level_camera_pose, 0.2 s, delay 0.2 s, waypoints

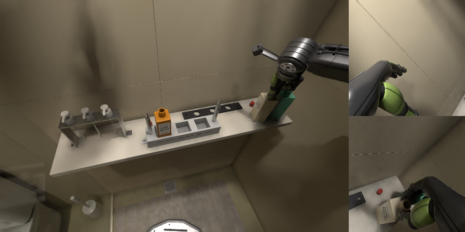R 368 385 450, 1 100 0, 71 0 70, 16, tips 15 32 123, 23 64 125, 6 62 124, -10 40 63, -21 39 57. L -109 -122 325, 5 97 24, -20 25 -95, 96, tips 15 12 123, 21 -106 124, 4 -106 125, -13 -107 122, -28 -104 102. Base. Head 2 49. Camera 531, 0 75 66, 100 0 0
R592596362501600500571500570016t500500500i500500500m500500500r500500500l500500500 L473470331505597524480525405096t500500500i500500500m500500500r500500500l500500500 B500500500 E500500

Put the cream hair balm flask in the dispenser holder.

R592596362501600500572500570001t501506499i500495499m500498499r500500498l501501498 L473470331505597525480525405096
